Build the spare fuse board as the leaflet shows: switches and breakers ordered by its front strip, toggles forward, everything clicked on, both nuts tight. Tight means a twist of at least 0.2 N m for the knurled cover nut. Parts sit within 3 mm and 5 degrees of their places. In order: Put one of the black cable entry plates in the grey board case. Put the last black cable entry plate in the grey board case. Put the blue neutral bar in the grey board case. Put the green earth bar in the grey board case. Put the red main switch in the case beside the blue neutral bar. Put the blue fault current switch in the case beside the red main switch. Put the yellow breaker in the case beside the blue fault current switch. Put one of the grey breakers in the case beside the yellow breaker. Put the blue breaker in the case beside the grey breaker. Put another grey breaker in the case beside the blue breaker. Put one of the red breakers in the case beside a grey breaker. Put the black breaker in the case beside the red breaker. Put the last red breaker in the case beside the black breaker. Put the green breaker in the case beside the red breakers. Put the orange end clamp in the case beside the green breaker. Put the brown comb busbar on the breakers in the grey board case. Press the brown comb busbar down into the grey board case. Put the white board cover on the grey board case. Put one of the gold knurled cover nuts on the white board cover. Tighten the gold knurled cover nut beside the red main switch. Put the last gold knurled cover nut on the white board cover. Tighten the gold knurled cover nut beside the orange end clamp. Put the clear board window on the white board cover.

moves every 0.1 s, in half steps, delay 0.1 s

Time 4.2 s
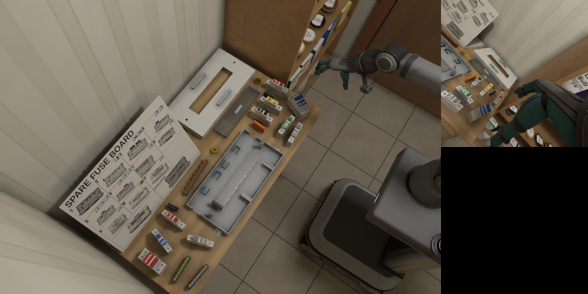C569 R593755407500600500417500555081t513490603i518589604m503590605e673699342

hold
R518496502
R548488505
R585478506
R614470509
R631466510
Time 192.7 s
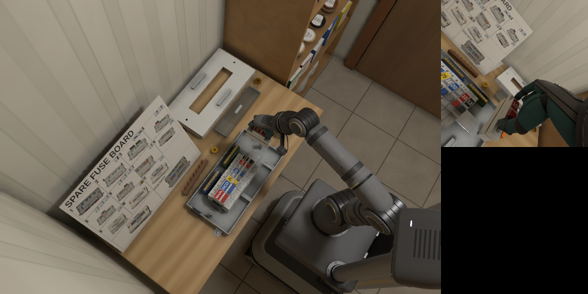C569 R538778370500600501418499557026t513512604i513564605m506537553e613741301

R483598458
R492582483
R499552496
R500524500499500499500
hold
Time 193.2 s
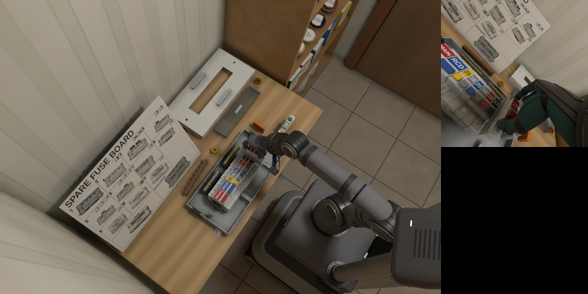C569 R535794362499600500418499558026t513512604i513564605m506537553e615743296

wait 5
R500500503
hold
hold
R496508501503502500500
R493518498503504500500
R492528497503504500500
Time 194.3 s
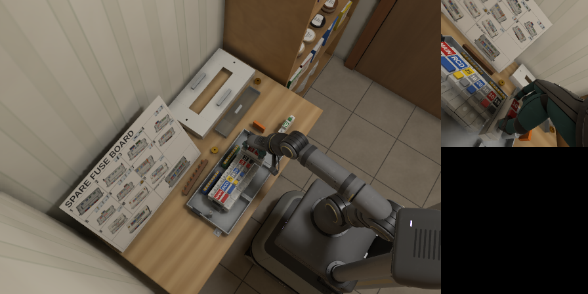C569 R535795362500600500419500558026t513512604i513564605m506537553e615743296

R494532497
R496532498
R497528500
R499524501
R500520500
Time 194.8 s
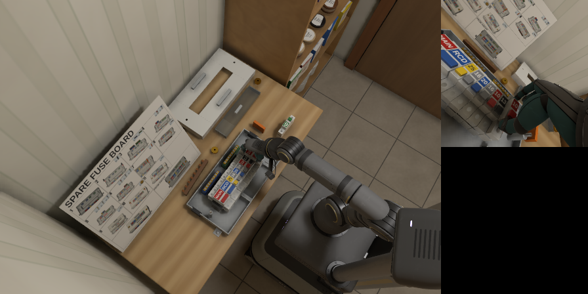C569 R534800362500600501420499560026t513512604i513564605m506537553e615743296

R500520500
R500524500
R500526503
R500526503
hold
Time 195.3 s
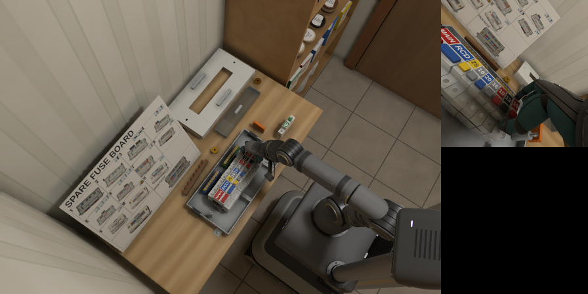C569 R534803361500600502420499559026t512512604i513564605m506537553e614742297

R500516503
R501502501
R501490501
R501488501
hold
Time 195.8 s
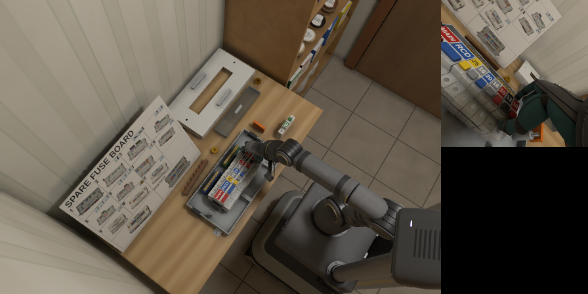C569 R534804362500600501420499559026t512512604i513564605m506537553e614743297

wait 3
Rt501509499i501491499
Rt500501500i499500500
Rt500499500i500501500
Rt500498500i500501500
Rt500498500i501502500
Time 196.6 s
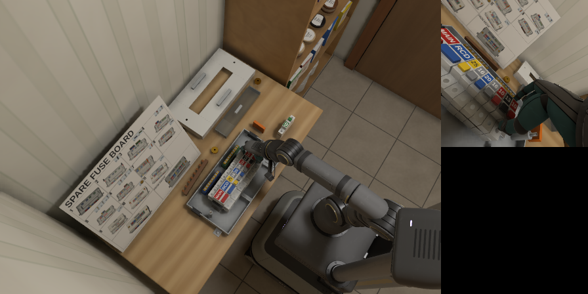C569 R534803362500600502420499559028t512510605i513565606m506537553e615743297

Rt500497500i500502500
Rt500493500i500509500m500499503
Rt500495500i499507500m500500505
Rt500497500m500500505
Rm500500505
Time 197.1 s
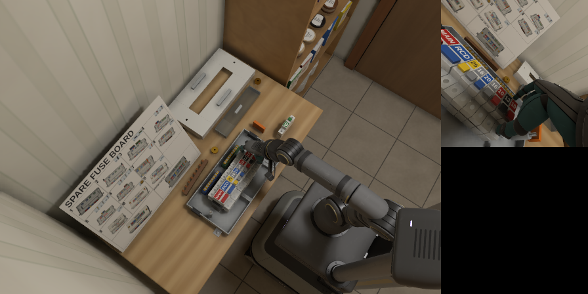C569 R534803362500600502420499559038t512504605i513573606m506537557e615743297

R499492501m500500504e495502491
R499478501m500500503
R499462501
R500448503m500500501
R500450503
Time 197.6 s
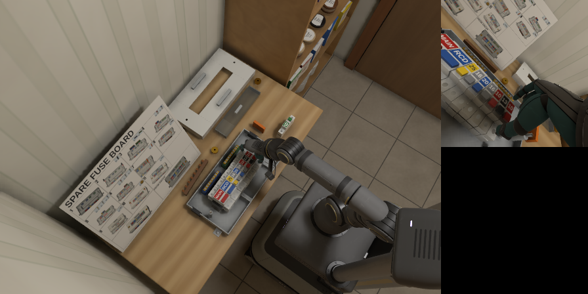C569 R534799361500600502420499559039t513504605i512574606m506537562e614743296

R500464503
hold
hold
hold
hold
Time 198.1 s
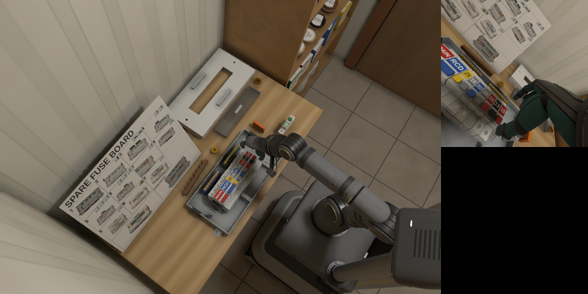C569 R534794362500600502420499559039t513504605i512574606m505537562e614743295

B500499500
B501493500
B503481500
R501500504500500500500 B505467500
B506454500
B508445500
